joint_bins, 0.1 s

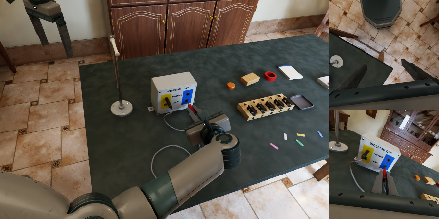R joints 31 58 -11 55 119 -69 83, 696 -599 48, 68 62 -38, 73 -62 29, 11. L joints 95 9 -84 87 -86 97 -102, 600 -50 159, 0 0 -100, 0 100 0, 128. Torso joints 586. Camera 189 -752 583, 61 32 -72, 51 -86 5

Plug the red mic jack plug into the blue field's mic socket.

128 128 128 129 127 129 129 1 128 128 128 128 128 128 128 255 128
